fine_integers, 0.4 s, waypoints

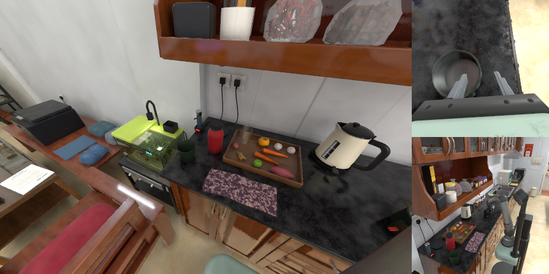R 406 -396 123, 3 -58 -81, -100 -5 0, 56. Base. Head 26 40. Camera 9 187 589, 69 33 -64, 43 -90 0
40576,-39581,12258,19147,-18212,6160,5629,0,0,0,4487,6989

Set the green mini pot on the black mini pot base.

40951,-41156,8209,19142,-18215,6163,5628,4,-13,0,4484,6991
